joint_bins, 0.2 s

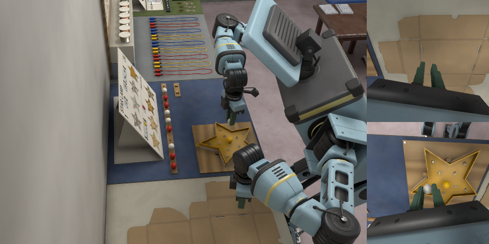R joints 134 30 -97 130 96 -83 78, 359 -83 93, 1 0 -100, -37 93 0, 21. L joints 139 79 -98 135 -82 94 -132, 361 338 111, -1 0 -100, 13 99 0, 16. Torso joints 325. Base. Camera 569 1186 1222, -1 -74 -67, -100 0 1

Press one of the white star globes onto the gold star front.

123 108 124 131 119 132 153 22 128 128 128 128 128 128 128 38 128 128 128 128
